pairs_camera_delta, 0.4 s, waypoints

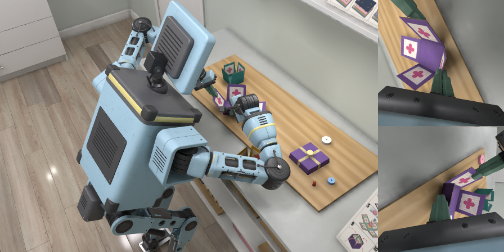R 196 -60 1740, -19 14 97, -36 -93 7, 0. L 123 -147 1819, 57 64 51, -80 29 53, 0. Base. Camera 1267, -8 -71 -70

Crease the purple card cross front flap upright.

R: position x=+14 y=-38 z=+49 rotation rx=+0.1 ry=+0.1 rz=+0.0 | L: position x=+0 y=+2 z=+0 rotation rx=-0.3 ry=+0.1 rz=+0.5 grip=-1
